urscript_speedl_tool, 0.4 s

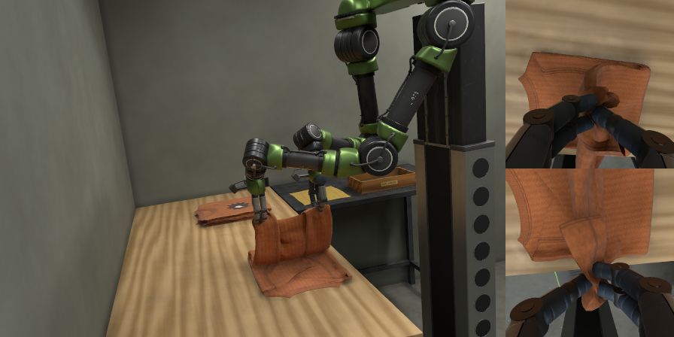R 170 443 1401, -1 100 4, -21 -5 98, 0, tips 0 -5 144, 12 11 146, -12 12 146. L -31 444 1359, -1 100 4, -20 -4 98, 0, tips 0 10 144, 12 -1 146, -12 -1 145. Base. Camera 646, -2 20 98, 99 12 0

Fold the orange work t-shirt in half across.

speedl(in_tool([-0.001, 0.104, -0.050, 0.09, -0.01, 0.00]), a=5) # right
rq_move(255) # right
set_thumb([0.000, 0.000, 0.000]) # right
set_index([0.000, 0.000, 0.000]) # right
set_middle([0.000, 0.000, 0.000]) # right
speedl(in_tool([0.001, 0.104, -0.051, 0.09, -0.01, 0.00]), a=5) # left
rq_move(255) # left
set_thumb([0.000, 0.000, 0.000]) # left
set_index([0.000, 0.000, 0.000]) # left
set_middle([0.000, 0.000, 0.000]) # left
set_base([0.000, 0.000, 0.000])
